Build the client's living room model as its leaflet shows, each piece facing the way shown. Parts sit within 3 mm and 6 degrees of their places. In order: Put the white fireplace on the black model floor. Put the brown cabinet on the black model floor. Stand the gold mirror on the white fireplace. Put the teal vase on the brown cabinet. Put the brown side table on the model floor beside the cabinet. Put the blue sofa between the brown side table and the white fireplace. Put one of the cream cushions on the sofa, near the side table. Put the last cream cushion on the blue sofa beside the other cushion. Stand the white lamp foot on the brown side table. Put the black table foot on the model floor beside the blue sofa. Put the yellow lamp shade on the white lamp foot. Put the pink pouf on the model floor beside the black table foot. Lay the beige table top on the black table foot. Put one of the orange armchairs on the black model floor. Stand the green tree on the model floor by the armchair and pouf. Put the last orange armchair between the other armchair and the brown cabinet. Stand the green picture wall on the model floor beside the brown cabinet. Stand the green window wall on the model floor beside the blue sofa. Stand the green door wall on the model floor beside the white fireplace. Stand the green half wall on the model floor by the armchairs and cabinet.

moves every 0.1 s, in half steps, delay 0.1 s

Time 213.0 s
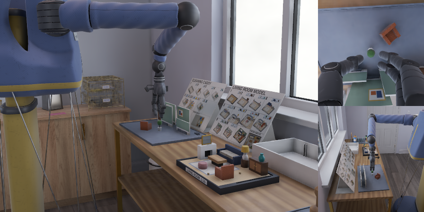C510 R497601745500600502469498595038t500469676i515530678m485529679e527474648

R496530500502500500500
R496540500
R498540500
R498540500
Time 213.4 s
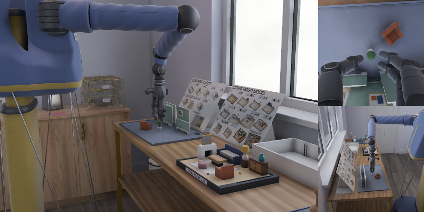C510 R497606745499600503469497595038t500469676i515530678m485529679e527479648

R498540500
R496540502e498528504
R496538502e498522506
R498530502e498522502
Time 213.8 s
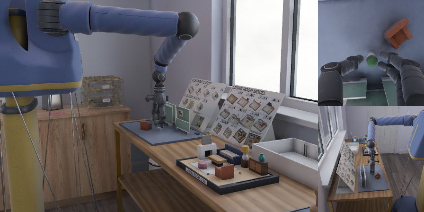C510 R497615745499600503469497595038t500469676i515530678m485529679e526485649

R498522500
R498510500
hold
Rt500504500i500496500m500494499
